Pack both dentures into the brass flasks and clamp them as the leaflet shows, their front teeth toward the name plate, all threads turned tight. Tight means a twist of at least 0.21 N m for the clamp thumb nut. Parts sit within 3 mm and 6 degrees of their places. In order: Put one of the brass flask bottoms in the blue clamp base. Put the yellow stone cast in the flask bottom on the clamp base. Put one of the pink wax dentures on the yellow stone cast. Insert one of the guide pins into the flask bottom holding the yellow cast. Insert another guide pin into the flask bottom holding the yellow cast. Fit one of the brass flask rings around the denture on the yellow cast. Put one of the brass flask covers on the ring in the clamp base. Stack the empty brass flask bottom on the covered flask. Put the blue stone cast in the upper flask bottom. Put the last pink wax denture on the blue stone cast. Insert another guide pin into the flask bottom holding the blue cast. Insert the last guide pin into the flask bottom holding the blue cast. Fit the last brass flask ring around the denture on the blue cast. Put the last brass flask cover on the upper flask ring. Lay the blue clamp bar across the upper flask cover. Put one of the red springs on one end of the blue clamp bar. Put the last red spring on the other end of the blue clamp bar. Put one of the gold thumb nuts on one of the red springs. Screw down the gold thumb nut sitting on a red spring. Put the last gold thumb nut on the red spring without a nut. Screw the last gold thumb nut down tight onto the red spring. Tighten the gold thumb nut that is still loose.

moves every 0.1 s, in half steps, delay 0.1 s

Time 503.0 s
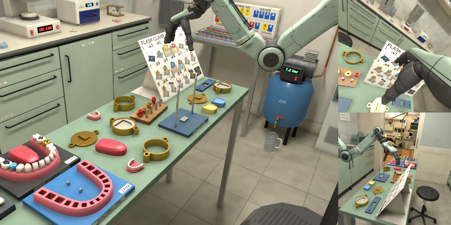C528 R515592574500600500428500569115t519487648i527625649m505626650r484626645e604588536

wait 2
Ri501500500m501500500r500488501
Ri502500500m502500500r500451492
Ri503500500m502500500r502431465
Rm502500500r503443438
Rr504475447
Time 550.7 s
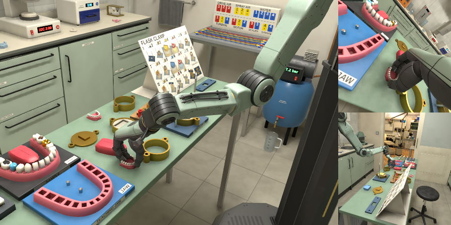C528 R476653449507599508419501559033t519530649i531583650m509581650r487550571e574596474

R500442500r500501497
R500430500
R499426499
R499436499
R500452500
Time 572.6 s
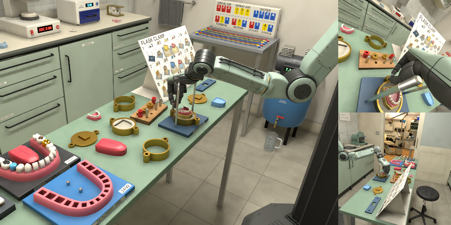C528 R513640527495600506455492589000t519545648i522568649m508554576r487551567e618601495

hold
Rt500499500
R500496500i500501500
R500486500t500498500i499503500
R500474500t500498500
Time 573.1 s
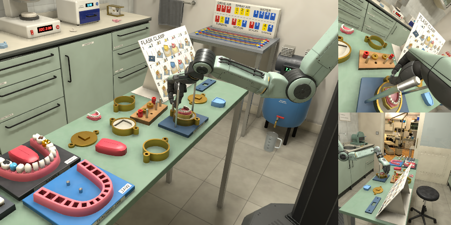C528 R513639527495600506455492589001t519543648i522570649m508554576r487551567e618601495

R500470500t500497500m500500502r500499503
R500474500t500497500m500498508r500498507
R500486500i500501500m500499505r500497508
Ri500501500m500499508r500498507
Rm500500506r500499505
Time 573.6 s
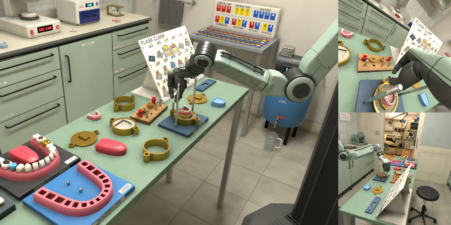C528 R513633528495600506455492589006t519539648i521574650m508553582r487548575e616600495

Rt501499501i500501501m500500506
Rr500500502
Rt500499500m500500502
hold
hold
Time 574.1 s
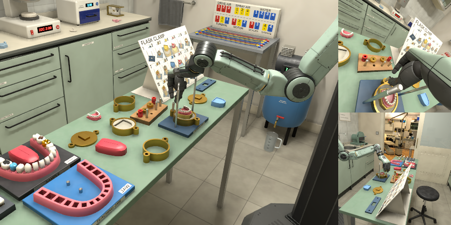C528 R513633528495600506455492589007t520538649i521575651m508553589r487548579e616600495

hold
hold
hold
hold
R500496500
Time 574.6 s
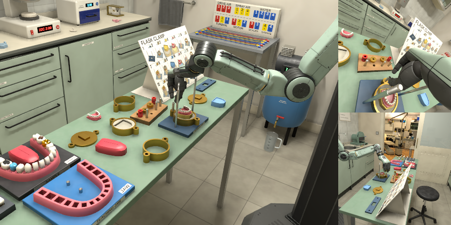C528 R513633528495600506455492589007t519537649i521575651m508553589r487548579e616600495

R499482501500498500500t500498500i499502499
R491468505500496500500
R479462513500488500500
R466466522500478497500
R454492530500472497500
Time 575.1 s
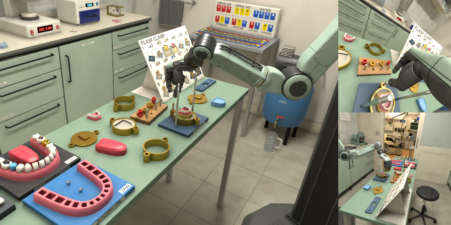C528 R510627529494600506451492587010t519535649i521576650m508553589r487548579e614599496

R450524534501470499500
R451544533500470500500
R457550527500472500500
R468542521501478501500
R479530513500486503500
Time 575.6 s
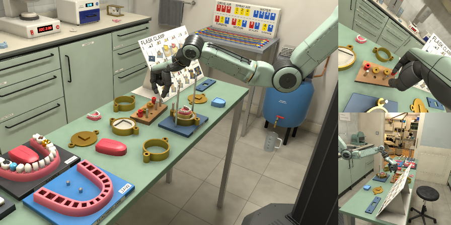C528 R497634538496600505428494569010t519535649i521577650m508553589r487548579e608595502

R491516505500494503500
hold
hold
R500500500
hold
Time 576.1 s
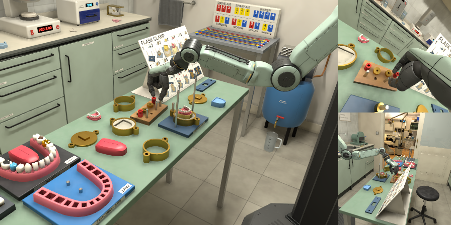C528 R495637539495600505425493566010t519535649i521577650m508553589r487548579e607594503

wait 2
R501518501
R501534501
R501536501
R500528500501500501500
R500516500
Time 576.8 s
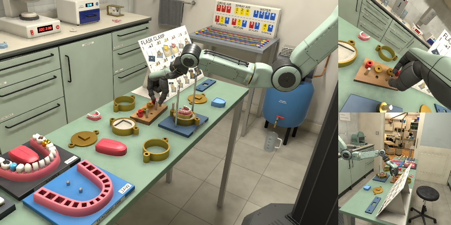C528 R495643539495600505425493566010t519535649i521577650m508553589r487548579e608594503

hold
hold
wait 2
Rt500504500i500499500
Rt500505500i500497500
Rt500505500
